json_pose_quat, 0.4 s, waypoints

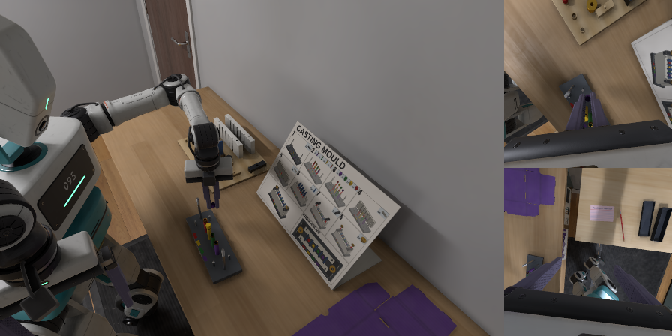R 320 -300 313, 0 0 -100, -82 -57 0, 128. L 444 140 103, -1 1 -100, 98 17 0, 13. Base. Camera 599 -490 822, -4 74 -67, 100 6 0
{"right": {"position": [0.320, -0.300, 0.313], "rotation": [0.002, 0.887, -0.462, 0.000], "gripper": 0.128}, "left": {"position": [0.444, 0.140, 0.103], "rotation": [0.006, -0.643, -0.766, -0.002], "gripper": 0.013}, "base": [0.000, 0.000, 0.000]}

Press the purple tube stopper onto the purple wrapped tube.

{"left": {"position": [0.465, 0.042, 0.118], "rotation": [0.003, -0.643, -0.766, -0.002], "gripper": 0.000}}
